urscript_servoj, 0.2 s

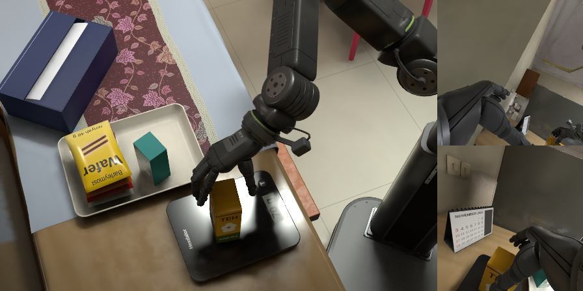R joints 12 123 -6 115 -102 54 -87, 487 -453 162, 39 12 -91, 60 -78 15, 78, tips 13 -6 105, 18 85 106, 3 84 105, -11 85 102, -23 83 88. L joints 45 40 -8 142 -115 55 -89, 401 72 271, 7 -99 -13, -93 -2 -37, 81, tips 13 10 103, 18 -89 104, 3 -89 105, -11 -90 102, -24 -88 86. Torso joints 888. Camera 867 -301 1024, -46 -20 -86, -40 92 0
servoj([0.2113, 2.1433, -0.0960, 1.9991, -1.7739, 0.9412, -1.5145]) # right
rq_move(7) # right
set_thumb([0.013, -0.006, 0.105]) # right
set_index([0.018, 0.085, 0.106]) # right
set_middle([0.003, 0.084, 0.105]) # right
set_ring([-0.011, 0.085, 0.102]) # right
set_little([-0.023, 0.083, 0.088]) # right
servoj([0.7831, 0.7050, -0.1446, 2.4746, -2.0149, 0.9541, -1.5594]) # left
rq_move(0) # left
set_thumb([0.013, 0.010, 0.103]) # left
set_index([0.018, -0.089, 0.104]) # left
set_middle([0.003, -0.089, 0.105]) # left
set_ring([-0.011, -0.090, 0.102]) # left
set_little([-0.024, -0.088, 0.086]) # left
set_torso([0.888])

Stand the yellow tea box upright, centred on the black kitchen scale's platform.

servoj([0.3685, 2.1890, -0.1166, 2.0482, -1.6569, 1.0166, -1.5803]) # right
rq_move(1) # right
set_thumb([0.013, -0.011, 0.104]) # right
set_index([0.018, 0.090, 0.105]) # right
set_middle([0.003, 0.090, 0.105]) # right
set_ring([-0.011, 0.090, 0.102]) # right
set_little([-0.023, 0.088, 0.085]) # right
servoj([0.7835, 0.7057, -0.1433, 2.4768, -2.0147, 0.9553, -1.5575]) # left
